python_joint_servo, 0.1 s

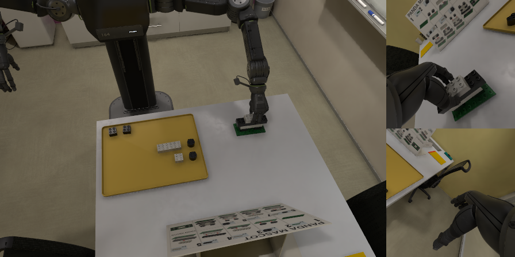R joints 26 107 -7 128 93 -66 38, 409 -352 1057, 0 0 -100, 100 0 0, 81, tips 13 -10 103, 18 89 104, 3 90 105, -11 90 102, -24 88 86. L joints 98 72 -118 79 94 -33 5, 564 485 828, 0 -1 -100, -100 3 0, 30, tips 11 -17 104, 21 -59 105, 5 -59 105, -8 -36 47, -19 -35 42. Torso joints 639. Base. Camera 1183 98 1709, -57 12 -81, 20 98 1
right.servo_j([0.460, 1.871, -0.114, 2.228, 1.630, -1.152, 0.656])
right.gripper.move(0.081)
right.move_thumb(0.013, -0.010, 0.103)
right.move_index(0.018, 0.089, 0.104)
right.move_middle(0.003, 0.090, 0.105)
right.move_ring(-0.011, 0.090, 0.102)
right.move_little(-0.024, 0.088, 0.086)
left.servo_j([1.707, 1.262, -2.063, 1.373, 1.646, -0.574, 0.081])
left.gripper.move(0.030)
left.move_thumb(0.011, -0.017, 0.104)
left.move_index(0.021, -0.059, 0.105)
left.move_middle(0.005, -0.059, 0.105)
left.move_ring(-0.008, -0.036, 0.047)
left.move_little(-0.019, -0.035, 0.042)
torso.move(0.639)
base.move(0.000, 0.000, 0.000)

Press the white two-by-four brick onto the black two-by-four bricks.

right.servo_j([0.466, 1.872, -0.120, 2.230, 1.630, -1.151, 0.656])
left.servo_j([1.724, 1.271, -2.054, 1.381, 1.643, -0.598, 0.079])
left.gripper.move(0.034)
left.move_thumb(0.011, -0.014, 0.104)
left.move_index(0.020, -0.063, 0.105)
left.move_middle(0.005, -0.064, 0.105)
left.move_ring(-0.009, -0.036, 0.046)
